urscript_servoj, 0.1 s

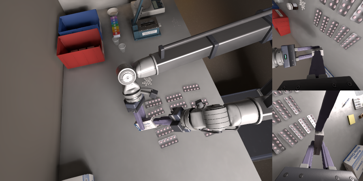R joints -9 187 182 29 -91 39, 789 62 95, -9 48 -87, 51 77 37, 21. L joints -1 66 69 26 -51 34, 735 77 137, 63 -35 -70, -42 60 -68, 0. Torso joints 554. Camera 782 308 790, 1 -51 -86, -98 17 -12
servoj([-0.1539, 0.187, 0.182, 0.5091, -1.5871, 0.6753]) # right
rq_move(186) # right
servoj([-0.0203, 0.066, 0.069, 0.4462, -0.8834, 0.5973]) # left
rq_move(255) # left
set_torso([0.554])

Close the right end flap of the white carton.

servoj([-0.1536, 0.187, 0.182, 0.5117, -1.5895, 0.6748]) # right
rq_move(196) # right
servoj([-0.0252, 0.067, 0.071, 0.4321, -0.8861, 0.6165]) # left
rq_move(253) # left
